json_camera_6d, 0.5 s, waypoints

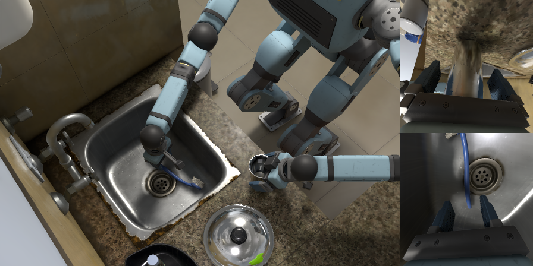R -132 90 1518, 9 44 89, -49 80 -35, 51. L 192 120 1334, -53 14 84, -48 76 -43, 94. Camera 2151, -5 -49 -87
{"right": {"position": [-0.132, 0.090, 1.518], "rotation": [0.869, 0.402, -0.289, -0.486, 0.802, -0.347], "gripper": 0.051}, "left": {"position": [0.192, 0.120, 1.334], "rotation": [0.697, 0.631, 0.342, -0.481, 0.764, -0.430], "gripper": 0.094}}

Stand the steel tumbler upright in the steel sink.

{"right": {"position": [-0.188, 0.023, 1.483], "rotation": [0.953, 0.303, -0.023, -0.301, 0.929, -0.216], "gripper": 0.051}, "left": {"position": [0.185, 0.114, 1.333], "rotation": [0.788, 0.588, 0.181, -0.481, 0.772, -0.415], "gripper": 0.094}}
